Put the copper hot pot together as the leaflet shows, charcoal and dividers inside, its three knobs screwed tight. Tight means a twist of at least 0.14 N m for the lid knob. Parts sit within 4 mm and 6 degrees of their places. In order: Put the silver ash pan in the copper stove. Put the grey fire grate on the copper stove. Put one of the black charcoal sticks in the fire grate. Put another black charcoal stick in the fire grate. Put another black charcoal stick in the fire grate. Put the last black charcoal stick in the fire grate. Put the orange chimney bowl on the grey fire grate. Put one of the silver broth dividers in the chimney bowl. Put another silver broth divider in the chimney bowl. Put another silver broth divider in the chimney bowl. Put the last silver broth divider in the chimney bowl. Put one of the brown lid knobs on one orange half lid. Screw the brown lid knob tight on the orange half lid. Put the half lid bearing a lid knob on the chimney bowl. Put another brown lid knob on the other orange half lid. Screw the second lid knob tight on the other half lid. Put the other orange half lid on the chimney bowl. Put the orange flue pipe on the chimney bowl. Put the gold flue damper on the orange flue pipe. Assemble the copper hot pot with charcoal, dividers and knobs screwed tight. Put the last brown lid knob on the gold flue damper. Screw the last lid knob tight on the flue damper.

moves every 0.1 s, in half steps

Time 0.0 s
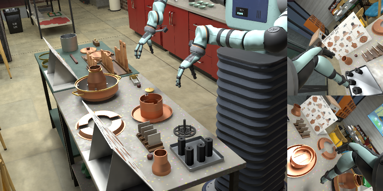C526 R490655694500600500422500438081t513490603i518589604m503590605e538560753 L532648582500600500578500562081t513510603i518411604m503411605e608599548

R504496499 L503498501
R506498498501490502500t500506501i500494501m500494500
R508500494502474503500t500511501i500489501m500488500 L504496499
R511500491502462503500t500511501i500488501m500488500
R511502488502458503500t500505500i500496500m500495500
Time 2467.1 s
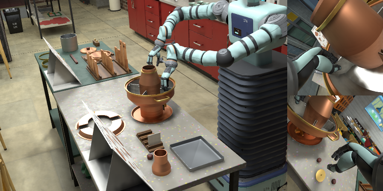C526 R503684732500600500418500443022t513522605i517556605m504557605e550630814 L515693661501600492545507589001t513467604i519453605m502454606e586648641

R510410457500458500500t500503500i500497500m500496500 L503492498t500502499i500498499m500498499
R509410456500458500500t501508498i500494499m500496499 L505470497t500507500i500494500m500493500
R509410456499460498500t501514495i500490497m500494498 L508448494500502500500i499494500
R510414457499460498500t500499500i501500500m499500500 L524444482503508501500i499497501m501496501
R508420461500464500500t500504499i500498499m500498500 L538450467503514501500m501499500e521492438
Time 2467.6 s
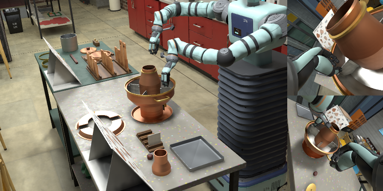C526 R504660720500600500447500415003t514534601i518547603m504553604e545621807 L517684660500600493548506587013t513473604i518447605m503447605e587646636

R508436468500472500500t499491503i500506502m500501501 L549460458502518499500e530494427
R507456478500482500500t499490502i500508501m500504501 L554474452503518498500
R505478489500490500500t499484502i500513502m500510501 L554498454503518498500
Rt500484501i500514501m500513501 L550518457503518498500
Rm500510500 L549534458503518498500
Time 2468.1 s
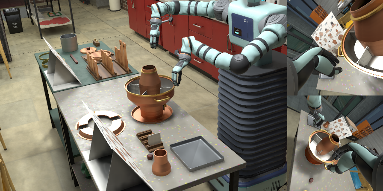C526 R505650715500600500461500408031t513518605i518561606m503562605e542618803 L530681648499600496563504578014t513474604i518448606m503448605e599648616

Ri500506500 L552544456503520498500
R503496501 L554550452504520499500
L554550452504520499500
L547540462503518498500
L533528473503512498500
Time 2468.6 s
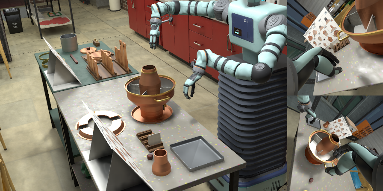C526 R505650715500600500461500408043t513512605i518567606m503567605e542618803 L542693636499600499575501566014t513474604i518448606m503448605e618654602

L517512486
L505502497
L501498502500500500500
hold
hold
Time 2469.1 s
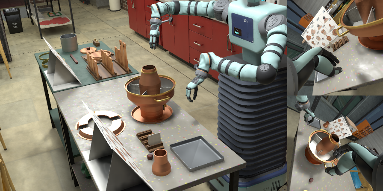C526 R505650715500600500461500408043t513511605i518567606m503567605e542618803 L545696634500600500578500563014t513474604i518448606m503448605e621654600

hold
R504496499
L500498500
hold
hold
hold
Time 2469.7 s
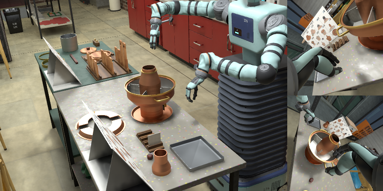C526 R505650715500600500461500408043t513511605i518567606m503567605e542618803 L545696634500600500578500563014t513474604i518448606m503448605e621654600

L503496501 B501502500
B504508500
B509515500
B514523500
B518531501
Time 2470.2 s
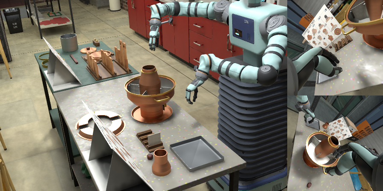C526 R504650707500600500461500408043t513511605i518567606m503567605e541618795 L543696625500600500578500563014t513474604i518448606m503448605e620654593

B522538501
B525544501
B528549501
B530553501
B532556501
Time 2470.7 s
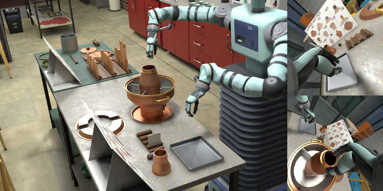C526 R500650675500600500461500408043t513511605i518567606m503567605e537618766 L540696594500600500578500563014t513474604i518448606m503448605e617654564

B533557501
B534558501
B533558501
B532556501
B530552501
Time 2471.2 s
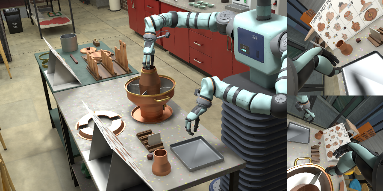C526 R495650641500600500461500408043t513511605i518567606m503567605e532618730 L535696560500600500577500563014t513474604i518448606m503448605e612654527

B528548501
B525543501
B521537501
B517530501
B513523500
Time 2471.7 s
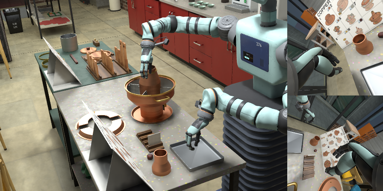C526 R492650614500600501462501408043t513511605i518567606m503567605e528618704 L533696533500600501577500564014t513474604i518448606m503448605e609654501

B509515500
B504507500
R501498509
hold
hold
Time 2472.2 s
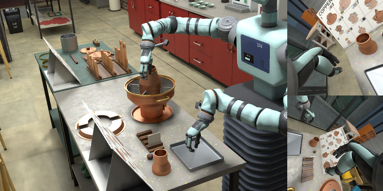C526 R492650611500600500462500408043t513511605i518567606m503567605e528618699 L532696530500600500577500564014t513474604i518448606m503448605e609654496

hold
hold
hold
hold
R504496502
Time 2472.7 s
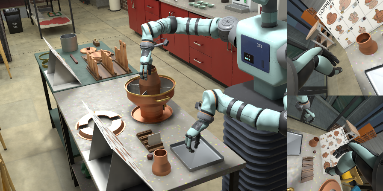C526 R492650610500600500462500408043t513511605i518567606m503567605e528618699 L532696529500600500577500564014t513474604i518448606m503448605e609654497

hold
R503498501t500502500i500498500m500499500
R503520491500490500500t500508500i500492500m500493500
R506546477500478500500t500513500i500488500m500488500
R507568467500470500500i500489500m500488500
